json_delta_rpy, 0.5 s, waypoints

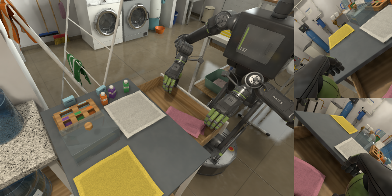R 407 -202 904, 12 8 -99, 95 28 14, 60, tips 15 10 124, 21 85 125, 4 85 125, -13 85 122, -26 83 111. L 441 80 937, 14 -4 -99, -99 3 -14, 71, tips 15 -4 124, 21 -90 125, 4 -90 125, -13 -91 122, -28 -92 108. Base. Camera 982 231 1495, -48 -53 -70, -78 62 6

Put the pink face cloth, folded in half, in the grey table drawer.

{"right": {"position": {"x": -25.7, "y": 45.1, "z": -95.0}, "rotation": {"roll": -1.8, "pitch": 4.7, "yaw": 1.8}, "thumb": {"thumb_x": 0.1, "thumb_y": 0.0, "thumb_z": 0.0}, "index": {"index_x": 0.0, "index_y": 0.2, "index_z": 0.1}, "middle": {"middle_x": -0.1, "middle_y": 0.6, "middle_z": 0.0}, "ring": {"ring_x": 0.0, "ring_y": -0.2, "ring_z": 0.0}, "little": {"little_x": -0.9, "little_y": 3.5, "little_z": -1.2}}, "left": {"position": {"x": -0.1, "y": 0.1, "z": 0.0}, "thumb": {"thumb_x": 0.0, "thumb_y": 0.1, "thumb_z": 0.0}, "index": {"index_x": 0.5, "index_y": 0.4, "index_z": 0.1}, "middle": {"middle_x": -0.2, "middle_y": 0.2, "middle_z": 0.3}, "ring": {"ring_x": 0.0, "ring_y": -0.2, "ring_z": 0.0}, "little": {"little_x": 0.8, "little_y": 0.5, "little_z": 0.1}}, "base": {"forward": -0.1, "left": 0.0, "turn_left": 0.0}}
